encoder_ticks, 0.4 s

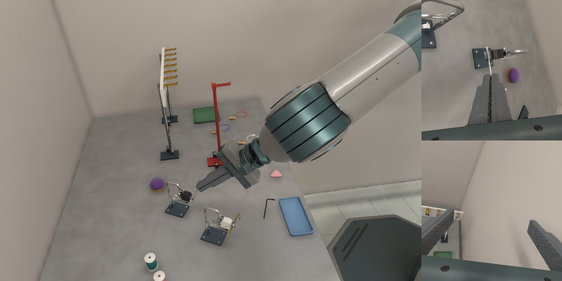R joints 139 20 -117 115 51 -47 -98, 676 50 640, 84 40 -37, 51 -82 28, 128. L joints 58 81 -109 119 -6 -65 22, 491 592 83, 65 44 -62, 60 20 77, 2. Torso joints 820. Camera -49 1059 769, 58 -56 -59, -73 -67 -8
3631,2281,717,3359,2629,1518,932,128,2703,2967,808,3404,1978,1309,2293,2,820

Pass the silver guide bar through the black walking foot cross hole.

3631,2281,717,3359,2629,1518,932,128,2697,2987,809,3390,1966,1342,2298,0,820
